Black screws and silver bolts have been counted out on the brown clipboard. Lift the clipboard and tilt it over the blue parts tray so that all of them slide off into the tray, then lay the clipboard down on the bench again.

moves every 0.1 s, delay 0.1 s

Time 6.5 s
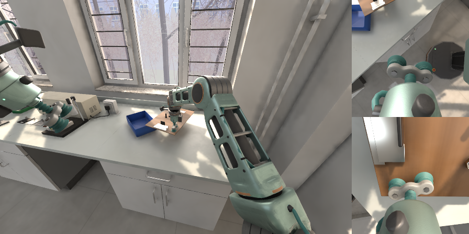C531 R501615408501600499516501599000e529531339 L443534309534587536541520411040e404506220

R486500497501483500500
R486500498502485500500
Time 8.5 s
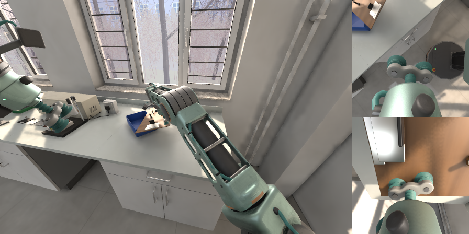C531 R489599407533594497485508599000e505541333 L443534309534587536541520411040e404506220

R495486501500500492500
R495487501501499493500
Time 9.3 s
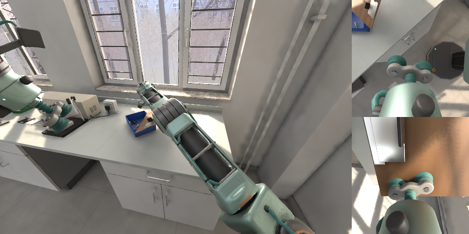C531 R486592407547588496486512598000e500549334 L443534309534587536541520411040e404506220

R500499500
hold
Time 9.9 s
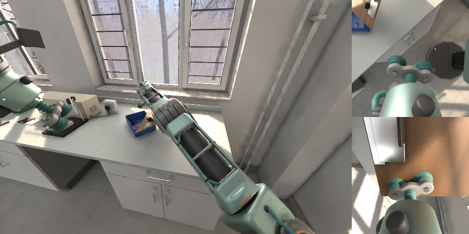C531 R486592407547588496486512598000e500549334 L443534309534587536541520411040e404506220

R505499501501506501500
R509501501501509502500
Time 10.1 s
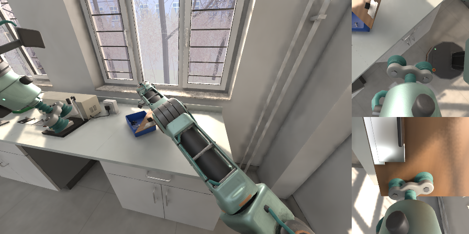C531 R486592407546589495489512599000e501549335 L443534309534587536541520411040e404506220

R512504502502512504500
R516508502503514507500e514488506
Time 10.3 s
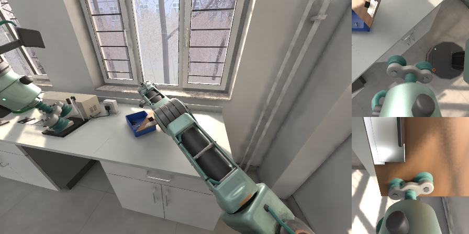C531 R488593407544589492496511599000e503549336 L443534309534587536541520411040e404506220

R517511502503515509500e517484506
R517513501504515510500e520479505
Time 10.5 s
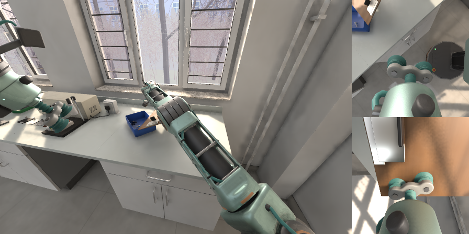C531 R492595408539592488506510599000e506545337 L443534309534587536541520411040e404506220

R516516501505514511500e522478503
R515518501506514511500e526480504
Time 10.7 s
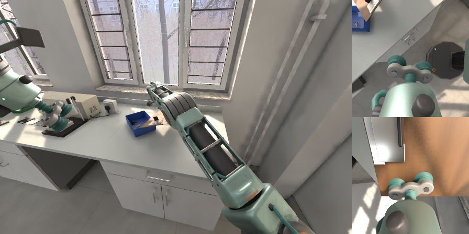C531 R495598408530594487517508598000e511542337 L443534309534587536541520411040e404506220

R514518503507514511500e529481505
R512519504508514511500e531483506
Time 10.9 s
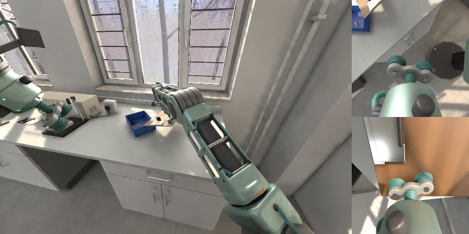C531 R498602409521597488527506596000e517538339 L443534309534587536541520411040e404506220

R511519504508514511500e531486507
R511518506508514509500e530491507
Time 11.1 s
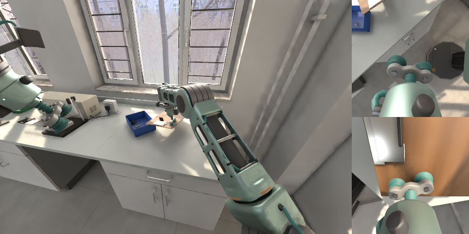C531 R501607410513599491536504593000e523535340 L443534309534587536541520411040e404506220

R511516508508515508500e527494507
R511514510507516507500e522499508
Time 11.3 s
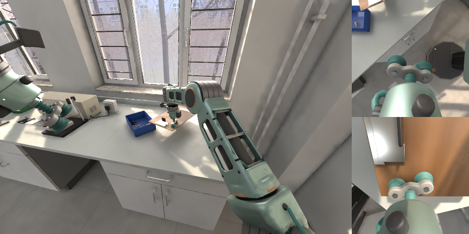C531 R503611411506600495546502589000e529534342 L443534309534587536541520411040e404506220

R511511512505517505500
R512508515503518502500
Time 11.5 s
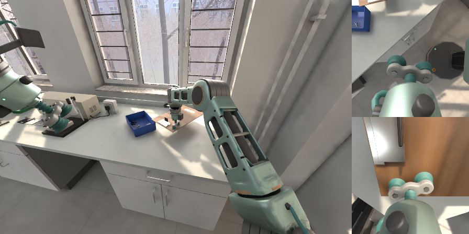C531 R506614413501600499557501582000e533535343 L443534309534587536541520411040e404506220

R513505517502519501500
R513506518502519500500
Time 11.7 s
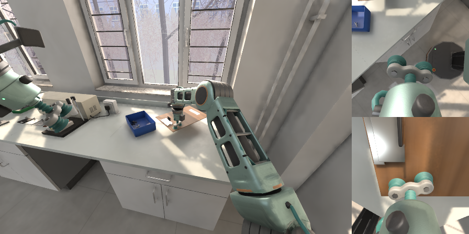C531 R508615417499600500568501573000e535538346 L443534309534587536541520411040e404506220

R513507519501518500500
R514510521501518499500
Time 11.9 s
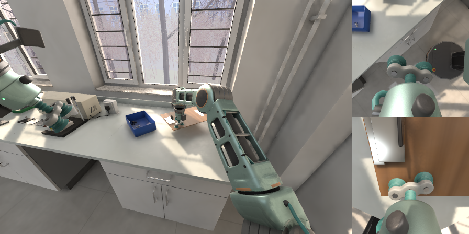C531 R511617420499600500578501563000e535542348 L443534309534587536541520411040e404506220

R516513522501518499500
R516520523501518499500
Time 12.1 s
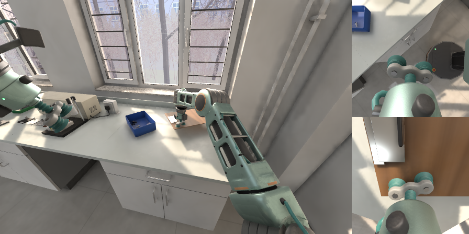C531 R514619425499600500586501551000e534549350 L443534309534587536541520411040e404506220

R516527523501517500500
R512532517501512500500
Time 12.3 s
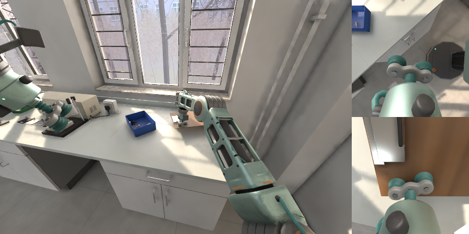C531 R518624430499600500592501539000e534558353 L443534309534587536541520411040e404506220

R508532511501507499500
R503524505502503499500
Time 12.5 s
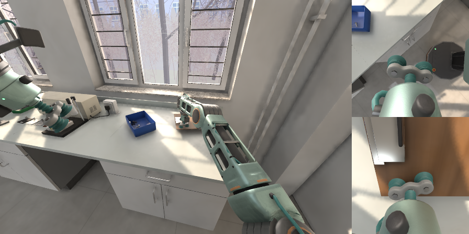C531 R520631433499600499595502532000e534566355 L443534309534587536541520411040e404506220

R500515502
R499506500
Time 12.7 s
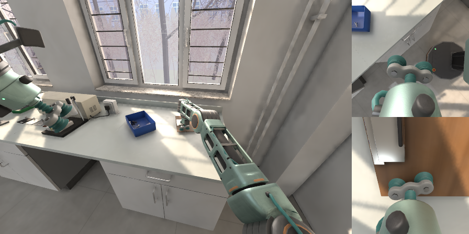C531 R521636434500600501595500530000e534568355 L443534309534587536541520411040e404506220

hold
R500501500500501501500
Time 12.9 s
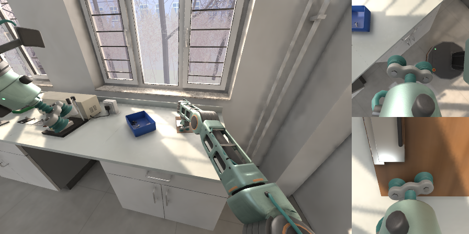C531 R521637434500600501595499531000e534569356 L443534309534587536541520411040e404506220

hold
hold
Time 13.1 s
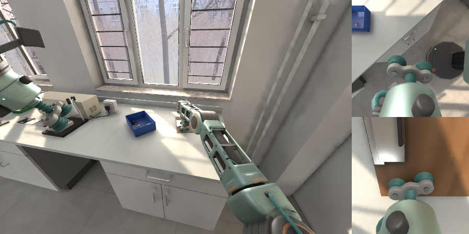C531 R521637434500600501595499531000e533568356 L443534309534587536541520411040e404506220

R500501501499501500530
R500499501
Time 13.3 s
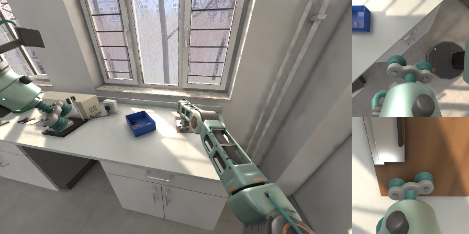C531 R521637434500600501595499530000e533569356 L443534309534587536541520411040e404506220

R501492500
R501481500500500501500
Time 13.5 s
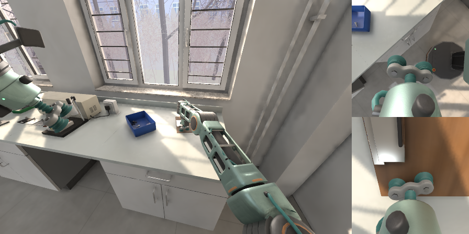C531 R521636434501600500595499530040e533568355 L443534309534587536541520411040e404506220

R500467499504500501500
R500458497509500502500
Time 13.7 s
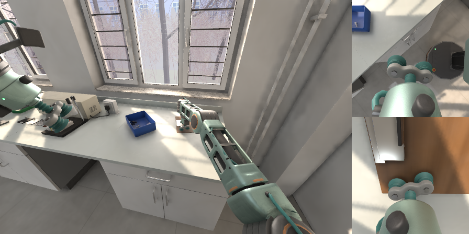C531 R521632434500600501595500530040e534563354 L443534309534587536541520411040e404506220

R501459496514500503500
R501465495518500503500
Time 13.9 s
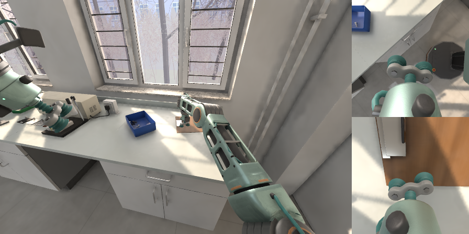C531 R521622433498600509595499530040e540550352 L443534309534587536541520411040e404506220

R501471495519500503500e538452483
R501474495519500504500e537461482
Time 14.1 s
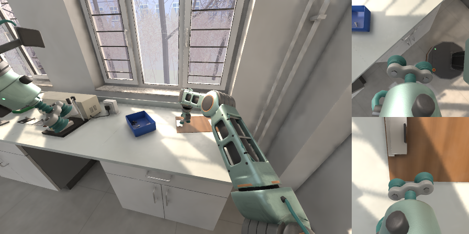C531 R521616432496597523595497530040e548540349 L443534309534587536541520411040e404506220

R500478495519500504500
R500479494519500504500
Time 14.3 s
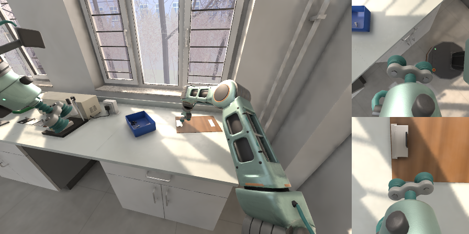C531 R521611431493593536596496529040e555533345 L443534309534587536541520411040e404506220

R501479493519500504500
R502480492519500504500
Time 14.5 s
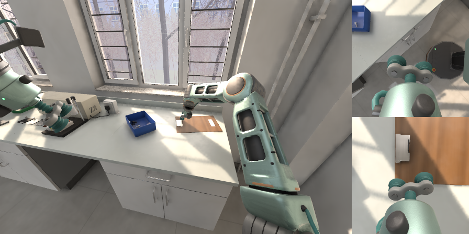C531 R521606430491587549596494528040e562529341 L443534309534587536541520411040e404506220

R502481491518500504500
R502481490516500503500
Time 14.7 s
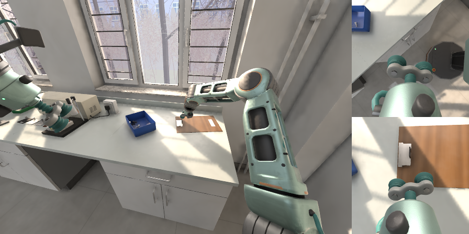C531 R522602428488579561596493527040e568526338 L443534309534587536541520411040e404506220

R502484489512500502500
R502488490508500502500
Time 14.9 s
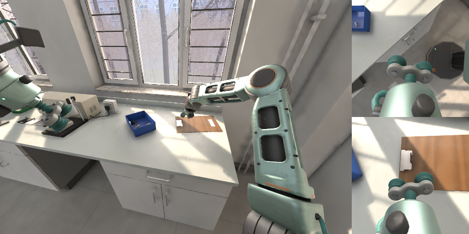C531 R522598426487571569596492527040e572524336 L443534309534587536541520411040e404506220

R501494495504500501500
hold
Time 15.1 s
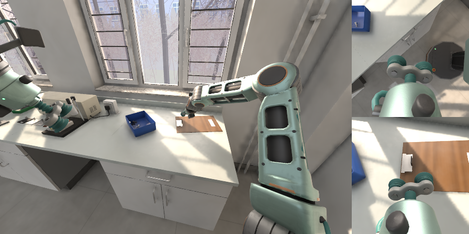C531 R523596424486568572596492526040e574524335 L443534309534587536541520411040e404506220

R500500500
hold
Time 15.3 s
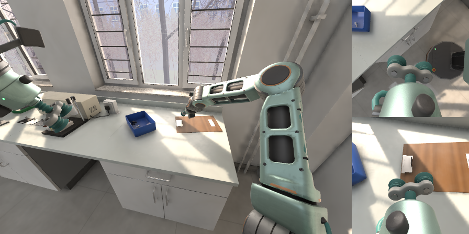C531 R522596424486567573596492526040e574524335 L443534309534587536541520411040e404506220

hold
hold
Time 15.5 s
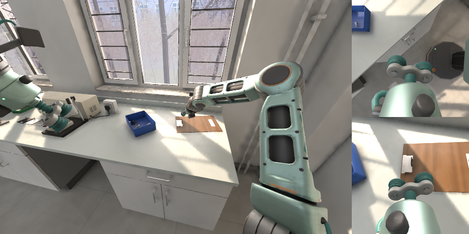C531 R523596424486567573596492526040e574524334 L443534309534587536541520411040e404506220

hold
hold
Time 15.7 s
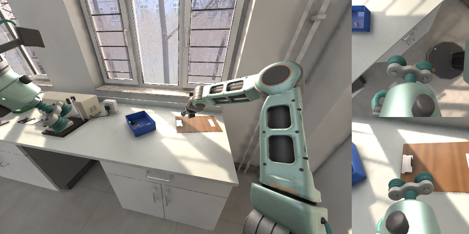C531 R523595424486567573596492526040e574524335 L443534309534587536541520411040e404506220

hold
hold
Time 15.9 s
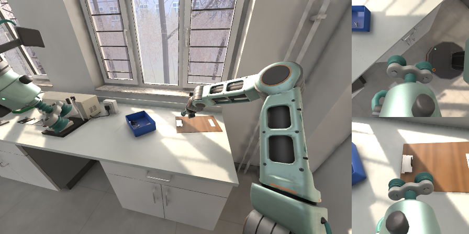C531 R523596424486567572596492526040e574524334 L443534309534587536541520411040e404506220

hold
hold
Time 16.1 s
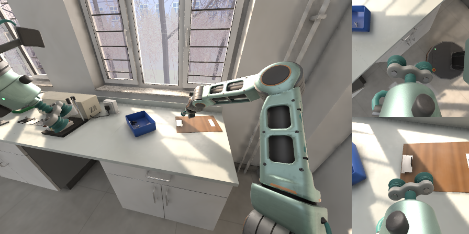C531 R523596424486567572596492526040e574524334 L443534309534587536541520411040e404506220

done
